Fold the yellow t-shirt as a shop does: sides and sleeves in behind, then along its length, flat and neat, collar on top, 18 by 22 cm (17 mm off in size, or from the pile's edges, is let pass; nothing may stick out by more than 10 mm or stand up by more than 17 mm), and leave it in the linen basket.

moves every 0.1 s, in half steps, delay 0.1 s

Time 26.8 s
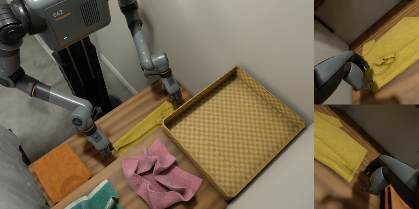C560 R446791356500600500570500429030t517524624i526570624m506570625r485570621e350720409 L523784423500600500436500577034t517478624i526428625m506428624r485428621e469716521

hold
R505500504498500499500 L496502495498502499500t500499500i500501500m500501500r500501500
R510500507497500498500t500501500i500499500m500499500r500499500 L490504490498504499500t500498500i500502500m500502500r500502500
R515500511495500496500t500504500i500498500 L485506489497504498500t500495499m500501500
R518502513496500495500t500502500m500498500r500498500 L483508486495506496500t500497500i500502500m500502500r500503500
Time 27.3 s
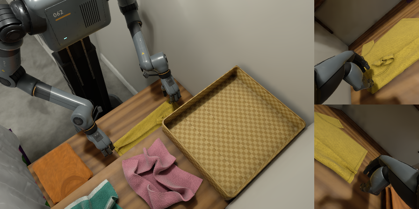C560 R448791357501600498570498429028t517525624i526569624m506569625r485570621e351720411 L521785421501600498437502578031t517476624i526430625m506429624r485429621e468717520

R519506514496500495500t500504500i500498500r500498500 L480512483494508495500t500496499i500502500m500501500
R521508515494500495500t501510498i500494499m500496499r500497500 L480514483494508495500t501490498i500506499m500503499r500503500
R522510518494500495500t500501500i500499500m500499500 L480518483494508495500t500501500i500501500m500501500
R520512517493500493500t501507498i500496499m500497499r500497500 L480520483492510494500t501493499i500505499m500502500r500504500
